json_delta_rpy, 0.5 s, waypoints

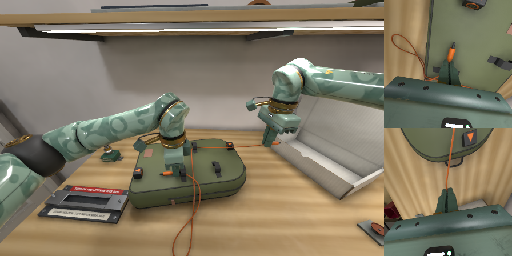R 564 -256 980, 0 0 -100, 99 14 0, 2. L 495 52 917, 0 0 -100, 99 14 0, 2. Base. Head 0 32. Camera 220 0 1255, 85 0 -53, 0 -100 0

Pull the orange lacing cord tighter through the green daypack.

{"right": {"position": {"x": 1.4, "y": 43.3, "z": -4.2}, "rotation": {"roll": 0.0, "pitch": 0.0, "yaw": 0.1}, "grip": 0.00}, "left": {"position": {"x": 0.5, "y": 34.7, "z": 15.3}, "grip": 0.00}, "base": {"forward": -0.1, "left": 0.0, "turn_left": 0.0}}
